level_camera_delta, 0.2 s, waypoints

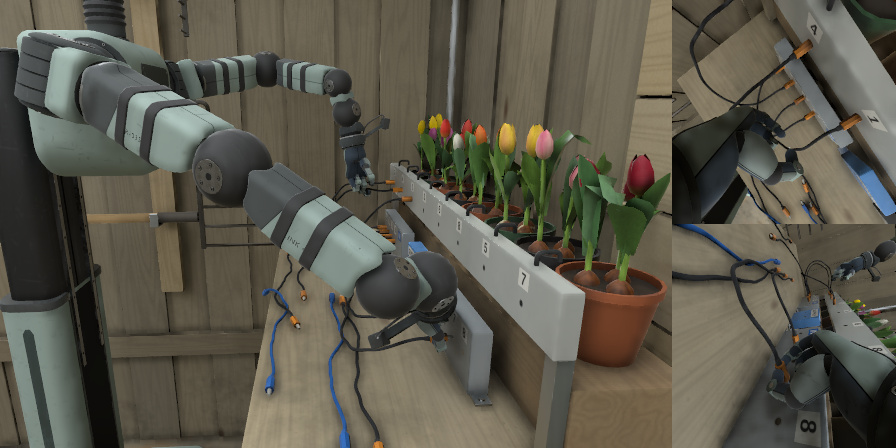R 153 354 634, 40 90 19, -12 -15 98, 3, tips 15 27 90, 16 47 92, 5 38 52, -9 36 47. L 84 214 1118, 34 65 -68, 13 -75 -65, 12, tips 14 -22 90, 14 -57 91, 6 -37 63, -8 -34 55. Base. Camera 1198, 0 26 97, 100 1 0

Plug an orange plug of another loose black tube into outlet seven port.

R508498501500500500497t501512494i503488492m500500501r500499499 L500500500500500500501t500500500i500499500m500500500r500500500
